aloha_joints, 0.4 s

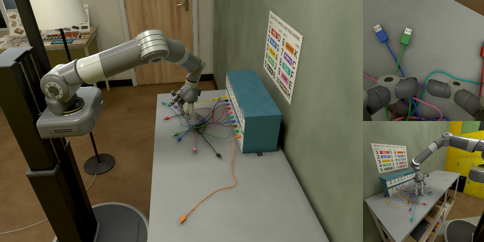R joints 9 67 53 91 152 -77 149, 525 248 79, -25 -6 -97, -38 92 4, 9, tips 0 -19 156, 30 119 162, 0 14 157, -30 119 162. Torso joints 890. Base. Camera 510 -1015 893, 0 83 -55, 100 -4 -5
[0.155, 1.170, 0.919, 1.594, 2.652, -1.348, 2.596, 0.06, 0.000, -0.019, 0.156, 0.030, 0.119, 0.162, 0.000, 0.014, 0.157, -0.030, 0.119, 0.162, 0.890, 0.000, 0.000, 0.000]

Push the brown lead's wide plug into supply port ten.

[0.136, 1.175, 0.907, 1.559, 2.679, -1.348, 2.631, 0.08, 0.000, -0.019, 0.158, 0.030, 0.125, 0.156, 0.000, 0.017, 0.160, -0.030, 0.125, 0.157, 0.890, 0.000, 0.000, 0.000]
